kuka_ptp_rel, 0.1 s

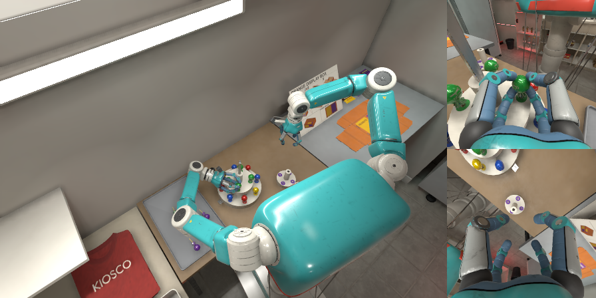R joints 110 58 -93 114 -68 76 -26, 392 -159 303, 0 0 -100, 16 -99 0, 56, tips 0 -35 123, 35 0 123, 0 34 123, -35 0 123. L joints 46 32 -51 63 132 -98 31, 376 114 131, -68 -70 -22, -62 39 68, 24, tips 0 18 123, 19 0 123, 0 -19 123, -18 0 123. Torso joints 502. Base. Camera -134 410 1163, 56 -26 -79, -45 -89 -3

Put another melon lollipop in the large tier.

R: PTP_REL {A1 -0.66, A2 -0.08, A3 -0.28, A4 0.77, A5 -0.92, A6 -0.72, A7 0.19}
R: GRIP(46.1)
L: PTP_REL {A1 0.07, A2 -0.01, A3 0.02, A4 -0.30, A5 0.01, A6 -0.20, A7 -0.15}
L: GRIP(10.4)
L: SET_thumb({thumb_x 0.0, thumb_y 8.0, thumb_z 3.0})
L: SET_index({index_x 10.0, index_y 0.0, index_z 4.0})
L: SET_middle({middle_x -1.0, middle_y -10.0, middle_z 4.0})
L: SET_ring({ring_x -9.0, ring_y 0.0, ring_z 4.0})
